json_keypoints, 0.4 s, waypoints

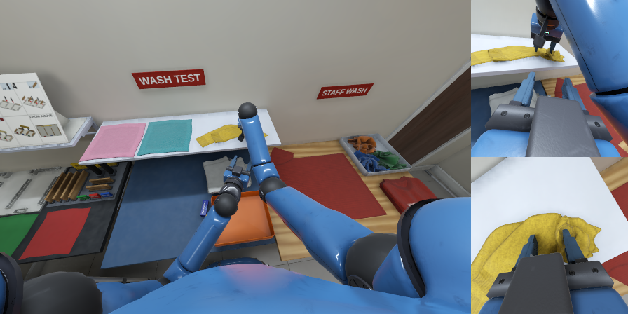R 730 -146 1187, 48 -16 -86, -32 -95 -1, 52. L 503 -83 1216, 91 -38 -18, -39 -92 0, 56. Base. Head -6 52. Camera 105 -8 1761, 61 -7 -79, -11 -99 0
{"right": {"points": [672.3, -127.2, 1290.4, 741.3, -112.1, 1186.9, 717.9, -180.5, 1186.5]}, "left": {"points": [394.2, -36.8, 1238.1, 488.1, -117.7, 1216.1, 517.7, -47.6, 1216.1]}, "base": [0.0, 0.0, 0.000], "head": [-0.106, 0.906]}

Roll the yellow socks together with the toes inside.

{"right": {"points": [672.6, -127.8, 1286.0, 741.5, -112.4, 1182.5, 718.1, -180.7, 1182.0]}, "left": {"points": [394.5, -36.9, 1238.0, 488.4, -117.8, 1216.0, 518.0, -47.6, 1215.9]}, "base": [0.1, 0.0, 0.000], "head": [-0.105, 0.908]}
